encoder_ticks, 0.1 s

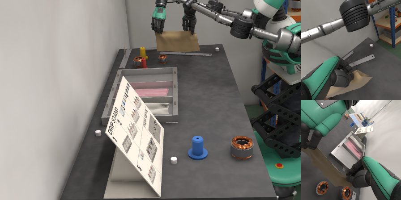R joints 118 34 -74 34 111 -94 -75, 681 -298 215, 17 -3 -98, 20 98 0, 0, tips 15 40 124, 21 51 126, 3 49 125, -13 47 122, -28 48 109. L joints 123 -18 -84 37 125 -76 -44, 498 -252 199, 0 0 -100, 20 98 0, 0, tips 16 -49 121, 19 -62 126, 3 -56 125, -13 -52 122, -28 -54 109. Torso joints 143. Base. Camera 994 1748 845, -9 -88 -46, -99 14 -7
3392,2433,1210,2431,3309,981,1196,0,15,40,124,21,51,126,3,49,125,-13,47,122,-28,48,109,3444,1839,1095,2473,3473,1182,1546,0,16,-49,121,19,-62,126,3,-56,125,-13,-52,122,-28,-54,109,143,0,0,2048

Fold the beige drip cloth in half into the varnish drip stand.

3392,2433,1210,2430,3309,981,1195,0,20,75,106,19,31,116,5,40,120,-13,47,122,-28,49,109,3444,1840,1095,2474,3473,1182,1546,0,19,-72,108,20,-39,117,4,-47,121,-13,-53,122,-28,-54,109,143,0,0,2048
